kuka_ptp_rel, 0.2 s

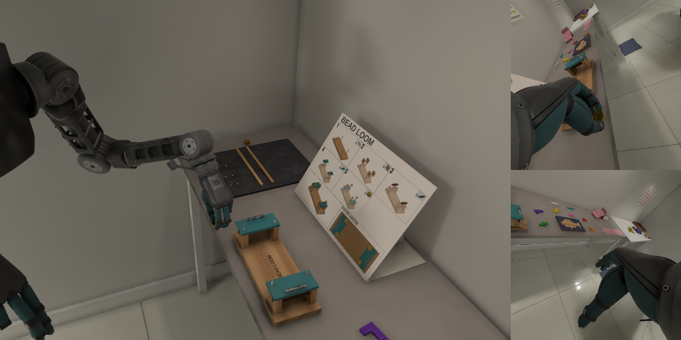R joints 45 42 -39 138 40 -110 60, 433 -155 297, 0 0 -100, 100 0 0, 96, tips 15 -12 123, 24 105 124, 6 106 125, -10 40 66. L joints -16 20 25 121 45 -80 -29, 402 394 73, -1 0 -100, -93 36 1, 19, tips 15 -29 124, 24 -64 126, 6 -63 125, -10 -42 56. Torso joints 410. Base. Camera 971 -333 866, -43 71 -56, 85 52 0

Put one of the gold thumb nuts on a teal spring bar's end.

R: PTP_REL {A1 -0.10, A2 0.09, A3 -0.01, A4 0.00, A5 -0.07, A6 0.13, A7 -0.04}
L: PTP_REL {A1 3.52, A2 -3.99, A3 -7.01, A4 3.22, A5 -12.68, A6 -0.36, A7 11.82}
L: GRIP(4.5)
